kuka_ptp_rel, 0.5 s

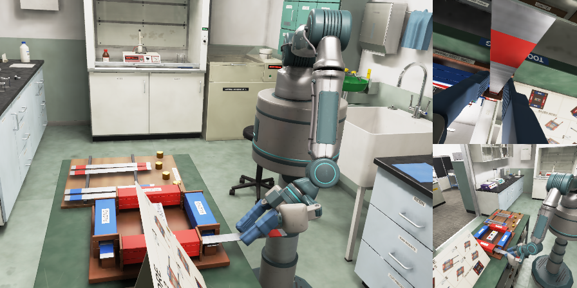R joints -94 70 86 93 -45 -31, 164 655 944, 69 29 -66, -39 92 1, 29. Torso joints 415. Base. Camera 172 1477 1492, 9 -93 -35, -99 -12 6

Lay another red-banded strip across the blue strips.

PTP_REL {A1 2.26, A2 2.86, A3 -3.61, A4 -3.79, A5 -1.92, A6 0.57}
GRIP(0.0)
